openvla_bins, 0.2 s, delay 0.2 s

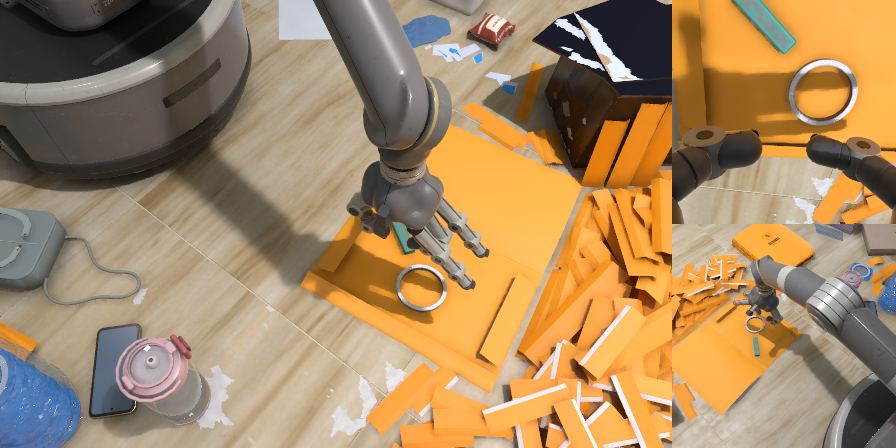R 99 25 824, 7 56 83, 88 37 -32, 30, tips 0 -27 158, 30 125 157, 0 26 160, -30 125 157. Camera 835, -1 -53 -85

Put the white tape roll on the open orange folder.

126 122 122 128 127 127 51 128 128 128 128 128 128 128 128 128 128 128 128
